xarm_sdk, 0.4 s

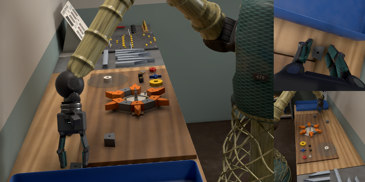R 918 -308 53, 31 22 -93, 59 -80 1, 52. Camera 1712 524 704, -75 -55 -36, -57 82 -6
arm.set_servo_cartesian([918.1, -308.4, 52.8, 179.7, -22.1, 36.5])
arm.set_gripper_position(395)

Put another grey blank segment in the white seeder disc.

arm.set_servo_cartesian([918.3, -308.8, 45.4, 179.6, -22.1, 36.5])
